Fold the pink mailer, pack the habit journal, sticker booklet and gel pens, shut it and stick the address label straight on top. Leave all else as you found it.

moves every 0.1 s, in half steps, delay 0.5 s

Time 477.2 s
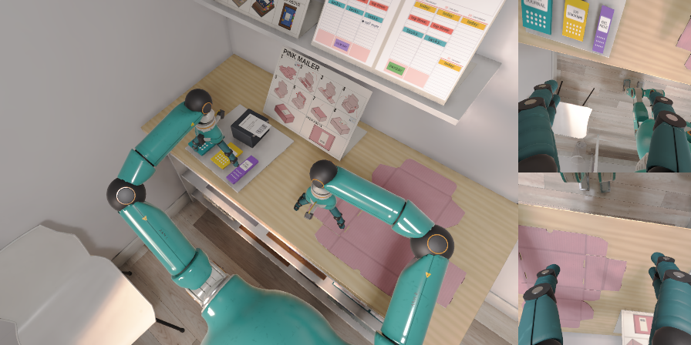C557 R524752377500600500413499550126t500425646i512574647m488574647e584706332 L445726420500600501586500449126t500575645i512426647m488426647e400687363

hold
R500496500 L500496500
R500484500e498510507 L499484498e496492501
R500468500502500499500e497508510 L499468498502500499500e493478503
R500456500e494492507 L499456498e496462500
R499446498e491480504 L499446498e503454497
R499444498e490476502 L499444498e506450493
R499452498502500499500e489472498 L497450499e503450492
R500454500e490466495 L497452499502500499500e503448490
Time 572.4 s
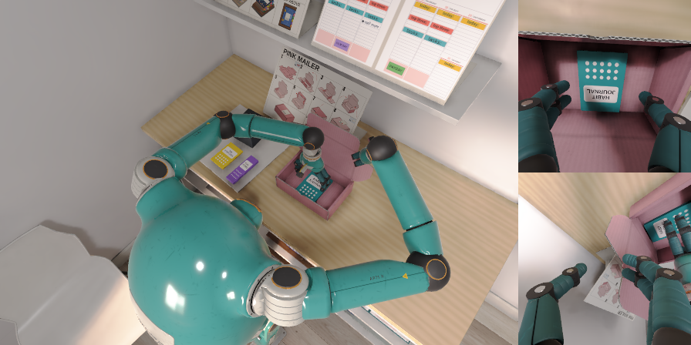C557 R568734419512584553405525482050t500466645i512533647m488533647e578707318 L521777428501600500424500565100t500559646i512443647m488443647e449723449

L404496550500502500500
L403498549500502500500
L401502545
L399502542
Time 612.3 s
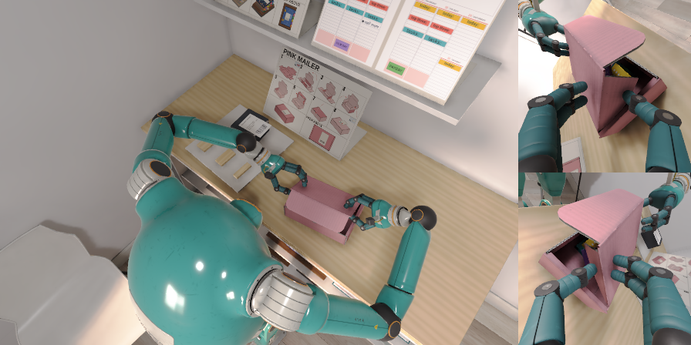C557 R551766386429557542486430570019t500480642i512519645m488515644e559756299 L509767411570558458431569480050t500535646i512468647m488467647e396730457

Rm500502500
Rt500499500m500502501
Ri500500501
hold
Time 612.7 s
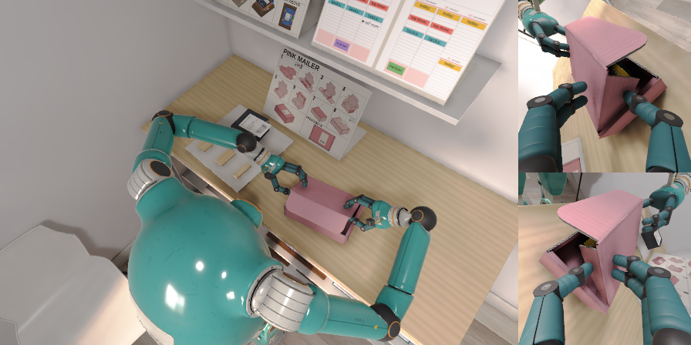C557 R551767386429557542485430570027t500474645i512519646m488517646e559756299 L509767411570558458430569480051t500535646i512467647m488467647e397730457

Rt500499500m500501500
L501502502t500498500
L505510508506500506500
Ri500501500 L510518515508500514500
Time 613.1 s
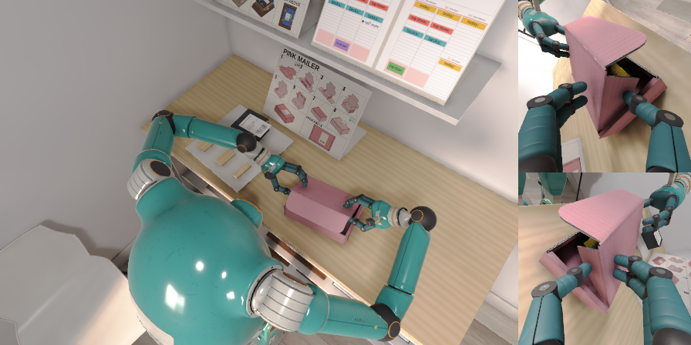C557 R551767386429557542485430570031t500472645i512521646m488520646e559756299 L509767411570558458430569480050t500534645i512467647m488467647e397730457

Rt500498500i500502500m500502500 L508520514506500510500t500498501
Rt500497500i500504500m500504500 L504520507503500505500t500499501
Rt500495500i500504500m500505500 L501520502
Rt500490500i500512499m500512500 L500520500
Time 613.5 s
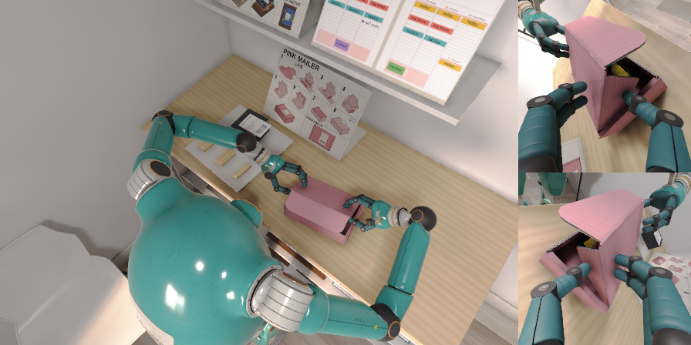C557 R551767386429557542485430570033t500472645i512522647m488521646e559756299 L509767411570558458430569480050t500534645i512467647m488467647e397730457

Rt500489500i500510500m500511500 L500520500t500503501i500501500
R503496498t500490500 Lt500506501
R510472478497506495500 Lt500508502i500503500
R514444458495512492500 Lt500510502i500504500
